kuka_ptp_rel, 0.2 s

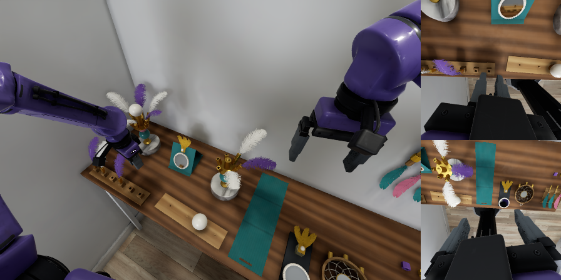R joints 150 39 60 110 100 108 -157, 401 -139 447, 0 0 -100, 0 -100 0, 94. L joints 154 28 -10 114 -21 -39 -10, 449 375 197, 8 -4 -100, -39 -92 1, 20. Torso joints 824. Base. Camera 128 19 740, 66 17 -73, 24 -97 0

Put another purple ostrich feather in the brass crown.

R: PTP_REL {A1 0.01, A2 0.11, A3 -0.06, A4 0.02, A5 -0.04, A6 0.01, A7 -0.08}
L: PTP_REL {A1 0.40, A2 6.15, A3 -6.89, A4 -1.79, A5 -3.09, A6 4.35, A7 -5.07}
